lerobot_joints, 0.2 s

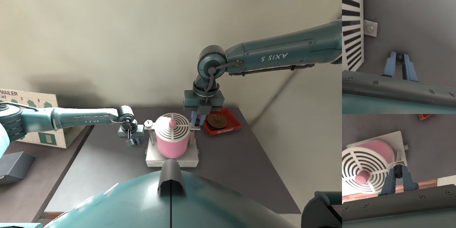R joints 117 31 -111 115 -71 75 78, 379 -95 242, 0 0 -100, -1 -100 0, 15. L joints 76 42 -105 101 -106 68 -117, 424 184 16, 0 0 -100, 0 100 0, 15. Torso joints 428. Base. Head 0 46. Camera 109 0 558, 70 0 -72, 0 -100 0
{"right_j1.pos": 116.9, "right_j2.pos": 31.4, "right_j3.pos": -111.2, "right_j4.pos": 115.5, "right_j5.pos": -71.5, "right_j6.pos": 75.3, "right_j7.pos": 77.8, "right_grip.pos": 14, "left_j1.pos": 76.2, "left_j2.pos": 42.2, "left_j3.pos": -105.5, "left_j4.pos": 101.1, "left_j5.pos": -105.7, "left_j6.pos": 68.1, "left_j7.pos": -116.6, "left_grip.pos": 14, "t1.pos": 428.4, "forward.pos": 0.0, "left.pos": 0.0, "turn_left.pos": 0.0, "pan.pos": 0.0, "tilt.pos": 45.9}

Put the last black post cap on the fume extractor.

{"right_j1.pos": 117.1, "right_j2.pos": 31.1, "right_j3.pos": -110.8, "right_j4.pos": 115.2, "right_j5.pos": -70.8, "right_j6.pos": 75.8, "right_j7.pos": 77.6, "right_grip.pos": 0, "left_j1.pos": 76.0, "left_j2.pos": 42.3, "left_j3.pos": -105.5, "left_j4.pos": 100.9, "left_j5.pos": -105.8, "left_j6.pos": 67.9, "left_j7.pos": -116.9, "left_grip.pos": 0, "t1.pos": 428.1, "forward.pos": -0.2, "left.pos": -0.1, "turn_left.pos": 0.0, "pan.pos": 0.0, "tilt.pos": 45.9}
